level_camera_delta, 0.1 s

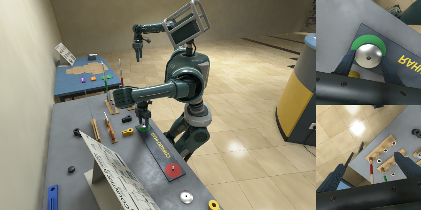R -146 339 1267, 0 100 0, -9 0 -100, 110. L -97 677 857, 1 100 -1, 68 -1 -73, 57. Base. Camera 721, 0 52 85, 100 0 0

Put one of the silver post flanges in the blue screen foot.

R500500500 L500502500500500500490 B500500500
